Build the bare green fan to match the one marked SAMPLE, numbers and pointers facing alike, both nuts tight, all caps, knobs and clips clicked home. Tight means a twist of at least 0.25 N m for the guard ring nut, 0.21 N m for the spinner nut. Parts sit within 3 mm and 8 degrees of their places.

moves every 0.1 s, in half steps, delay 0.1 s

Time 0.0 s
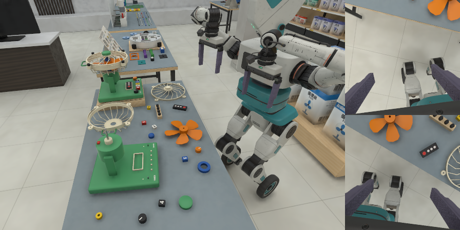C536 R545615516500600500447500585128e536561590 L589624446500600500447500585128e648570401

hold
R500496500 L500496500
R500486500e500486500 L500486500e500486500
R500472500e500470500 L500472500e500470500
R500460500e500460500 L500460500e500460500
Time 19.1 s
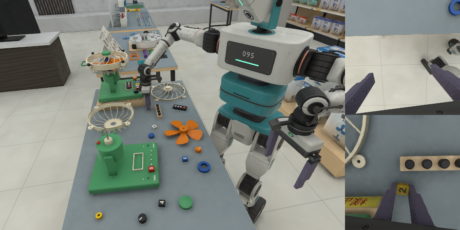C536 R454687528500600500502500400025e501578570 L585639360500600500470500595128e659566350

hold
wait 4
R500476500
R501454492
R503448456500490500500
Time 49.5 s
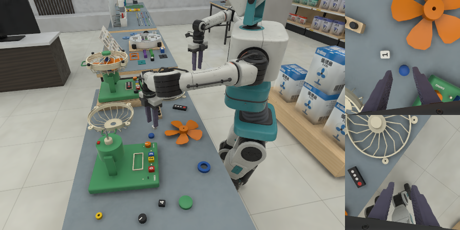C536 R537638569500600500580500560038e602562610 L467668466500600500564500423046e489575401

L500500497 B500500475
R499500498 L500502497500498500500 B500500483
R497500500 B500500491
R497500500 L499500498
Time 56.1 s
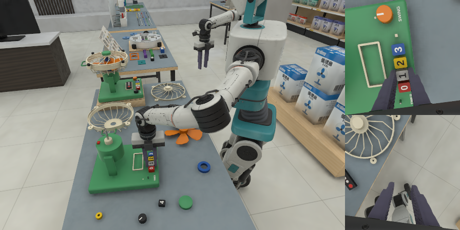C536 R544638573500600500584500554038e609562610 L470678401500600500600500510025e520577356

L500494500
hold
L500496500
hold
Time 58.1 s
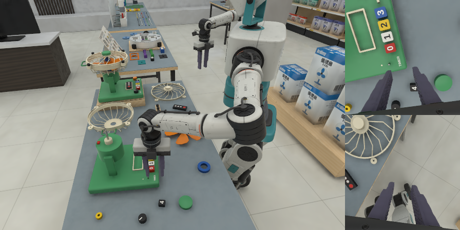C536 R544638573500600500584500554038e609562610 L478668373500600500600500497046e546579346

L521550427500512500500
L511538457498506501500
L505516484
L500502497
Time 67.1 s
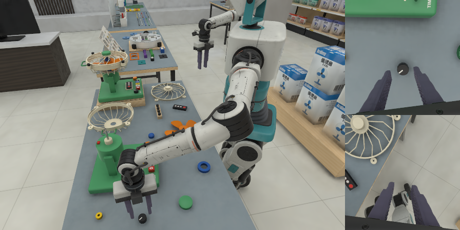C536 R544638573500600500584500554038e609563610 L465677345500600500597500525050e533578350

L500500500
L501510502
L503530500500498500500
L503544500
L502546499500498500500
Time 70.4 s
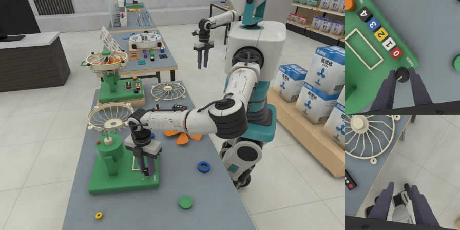C536 R544638573500600500584500554038e609562610 L468670383500600500591500459029e530577351

hold
hold
L500514500
L498528501500502503500
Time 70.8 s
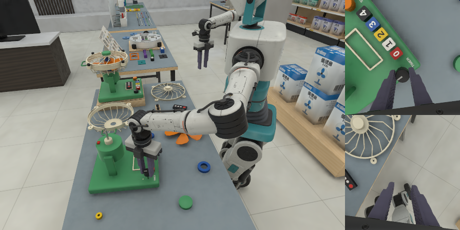C536 R544638573500600500584500554038e609562610 L468671383500600500591500459029e530577351

L498530501
L500524500500500500500
L502522499
L500524500
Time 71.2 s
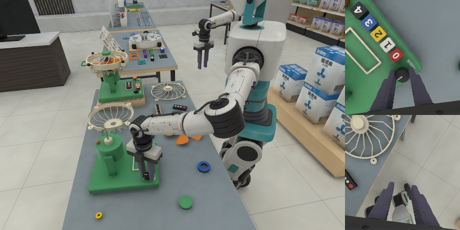C536 R544638573500600500584500554038e609562610 L468677383500600500591500458029e528577352

L500522500
L500520500
hold
L500522500
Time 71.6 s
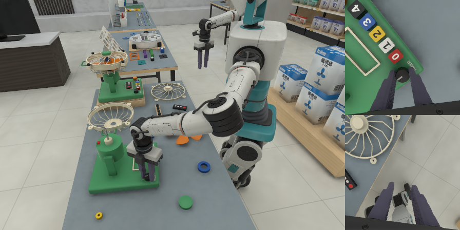C536 R544638573500600500584500554038e609562610 L468678383500600500591500458029e527577352

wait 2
L500508500
L500496500
L500492500
hold
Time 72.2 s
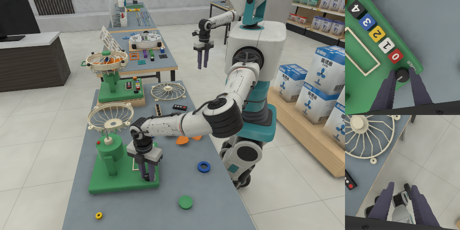C536 R544638573500600500584500554038e609563610 L468678383500600500591500458029e528577352

L500494500
L500496500
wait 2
L500496500500500500510
L500496500500500500509
hold
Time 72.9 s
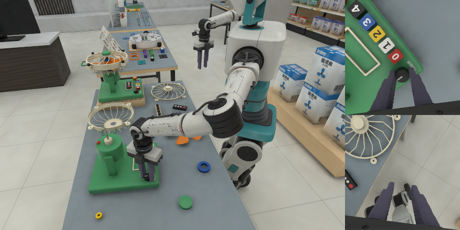C536 R544638573500600500584500554038e609562610 L468678383500600500591500458029e528577352

hold
L502490499
L500470500
L499456523500492500500
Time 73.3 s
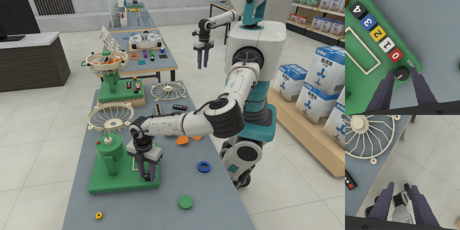C536 R544638573500600500584500554038e609562610 L467674383499600500591500458038e529577351

L499454560500478500500
L500468592500458500540
L500484612500438500540
L503496619500426497540
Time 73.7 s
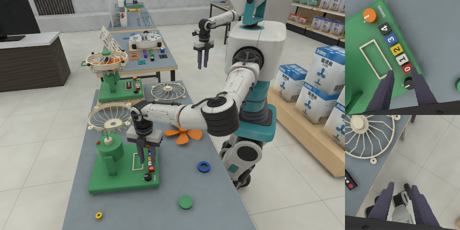C536 R544638573500600500584500554038e609562610 L467667401499600500599501487050e522577355

L505500622502422499540e424496548
L511500623502422499540e426492554
L514498621500422500500e429494562
L518500620500420500500e432500567
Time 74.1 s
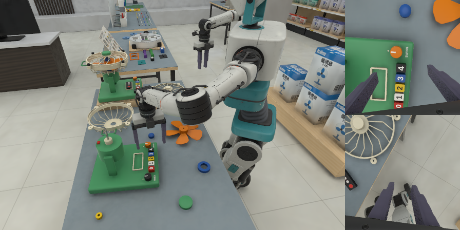C536 R544638573500600500584500554038e609562610 L470667428500600499590501545112e506576367

L518500620503420500500e437504573
L523500620503420500500e440504581
L526502620502422499500
L529506618502422499500
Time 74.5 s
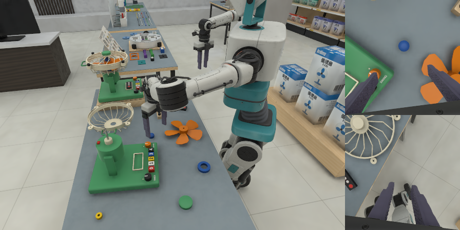C536 R544638573500600500584500554038e609563609 L474667455500600499549501587112e492577386

L532510615502420499500
L535512616503420500500e467518601
L539512615503422500500e475518605
L541512614503422500500e483518609
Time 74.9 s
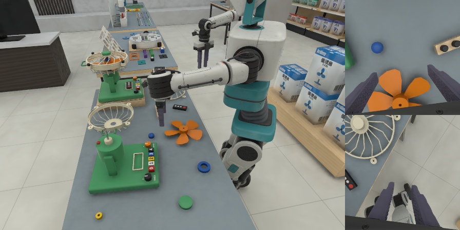C536 R544638573500600500584500554038e609562610 L482669480500600499491501600112e485581409

L544514611501422502500
L549514611501422502500
L550512609503422500500
L553514607503422500500e518522603
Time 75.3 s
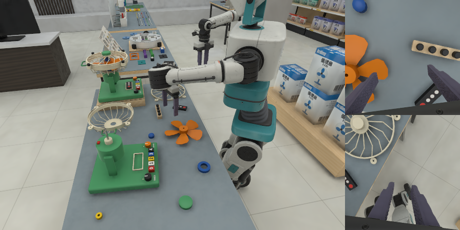C536 R544638573500600500584500554038e609563610 L492672502500600499442501582112e484585427

L557514605503422500500
L548514586503434500500
L532514558501458502500e526532553
L524516540503476500500e532578524
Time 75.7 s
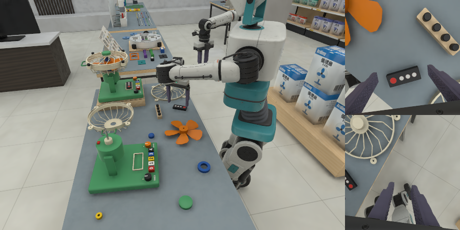C536 R544638573500600500584500554038e609562610 L503676523500600499408500539112e491592451

L516514525503482500500e541608505
Le529572499
L498502501501496502500
hold
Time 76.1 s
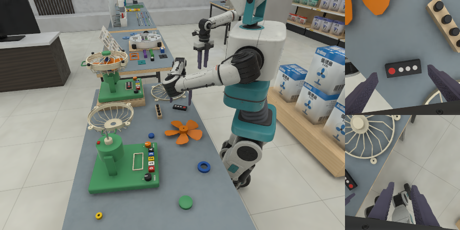C536 R544638573500600500584500554038e609562610 L505677527500600500405500531112e497607452

hold
L499522498
L496542498
L499542498
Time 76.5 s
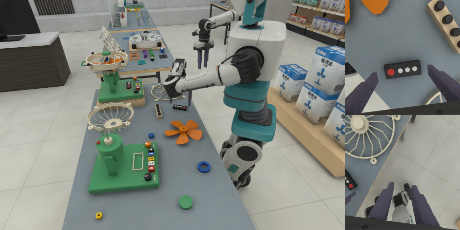C536 R544638573500600500584500554038e609562610 L505682526500600500405500531112e497609452

L499530498500500500500
L500518500
hold
hold
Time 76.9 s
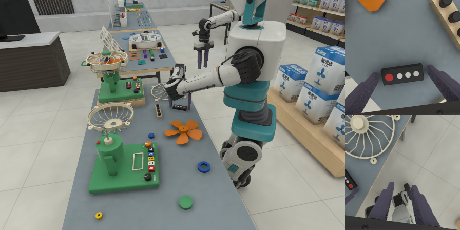C536 R544638573500600500584500554038e609562610 L505686526500600500405500531112e499611452

L500498500500500500460
L500500500500500500460
L500500500500500500460
hold
L500500500500500500460
L500500500500500500490
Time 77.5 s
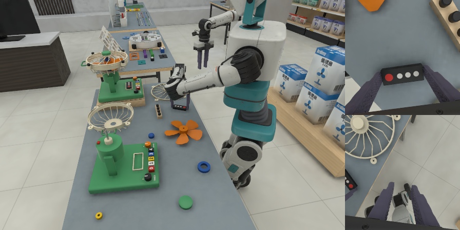C536 R544638573500600500584500554038e609562610 L505686526500600500405500531089e499611452

L500500500500500500490
L500500500500500500490
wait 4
L500476500500506500500
L498452494500514500500
L484440465500514500500
